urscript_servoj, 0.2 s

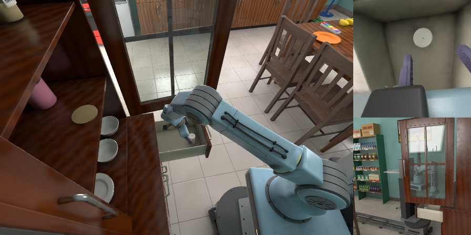R joints 22 66 -19 86 -17 52 115, 459 -353 744, -40 -15 -90, -35 93 0, 72. Torso joints 527. Base. Camera 454 183 1542, 6 -61 -79, -100 -9 -1
servoj([0.3878, 1.1529, -0.3394, 1.5044, -0.3005, 0.9087, 2.0157])
rq_move(0)
set_torso([0.527])
set_base([0.000, 0.000, 0.0000])

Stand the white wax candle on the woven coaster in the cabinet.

servoj([0.3873, 1.1862, -0.3436, 1.4762, -0.2989, 0.9148, 2.0196])
set_base([0.000, 0.000, 0.0001])
